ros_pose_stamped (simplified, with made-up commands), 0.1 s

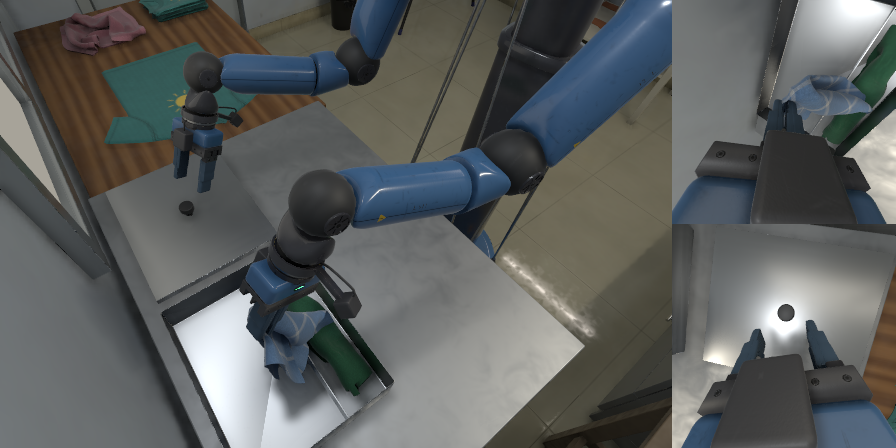R 581 -372 97, 46 9 -88, 17 -99 -1, 60. L 702 23 192, 48 -7 -87, -87 4 -49, 7. Base. Camera 787 235 729, -43 -39 -81, -69 72 2
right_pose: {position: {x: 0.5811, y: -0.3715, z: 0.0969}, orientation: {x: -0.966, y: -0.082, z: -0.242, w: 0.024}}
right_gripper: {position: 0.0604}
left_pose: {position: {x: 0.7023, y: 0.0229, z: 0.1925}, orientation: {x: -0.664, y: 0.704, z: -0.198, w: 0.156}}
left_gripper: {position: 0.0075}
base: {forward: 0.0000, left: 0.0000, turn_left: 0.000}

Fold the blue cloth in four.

right_pose: {position: {x: 0.5982, y: -0.3716, z: 0.0736}, orientation: {x: -0.966, y: -0.082, z: -0.243, w: 0.023}}
left_pose: {position: {x: 0.7462, y: 0.0070, z: 0.1884}, orientation: {x: -0.629, y: 0.729, z: -0.208, w: 0.172}}
left_gripper: {position: 0.0003}
base: {forward: 0.0001, left: 0.0000, turn_left: 0.000}
